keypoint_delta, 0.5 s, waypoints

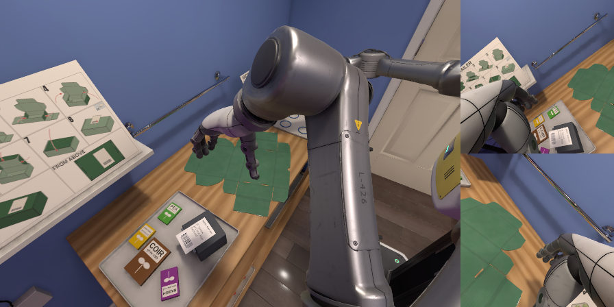R 131 561 917, 7 100 -1, -98 7 20, 104, tips 9 -10 133, 25 112 135, 6 113 135, -11 113 131. L -15 303 301, 0 100 0, 80 0 -60, 104, tips 9 10 133, 25 -112 135, 6 -113 135, -11 -113 131. Base. Camera 762, -4 69 72, 100 5 0

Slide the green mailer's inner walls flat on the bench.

R503508504508494493510504501t500500500i500500500m500500500r500500500 L500500500500501499500500499 B500500500
